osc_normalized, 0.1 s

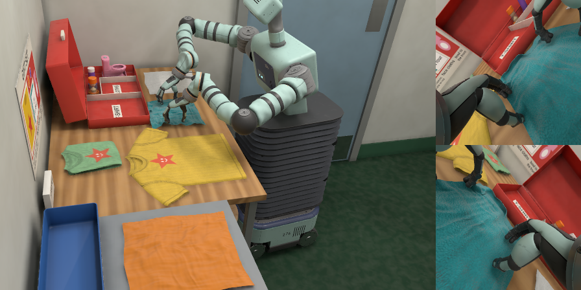R 535 -138 806, -1 1 -100, 100 9 0, 45, tips 13 10 105, 17 68 106, 4 69 105. L 550 30 807, 0 0 -100, -97 26 0, 46, tips 13 -10 105, 18 -68 106, 3 -69 105. Base. Camera 985 1469 1671, -34 -77 -55, -93 36 7

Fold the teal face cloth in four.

[0.002, -0.020, -0.006, 0.000, 0.000, 0.000, -0.13, 0.000, 0.000, 0.000, 0.000, 0.000, 0.000, 0.000, 0.000, 0.000, -0.001, -0.014, 0.000, 0.000, 0.000, 0.000, -0.16, 0.000, 0.000, 0.000, 0.000, 0.000, 0.000, 0.000, 0.000, 0.000, 0.000, 0.000, 0.000]
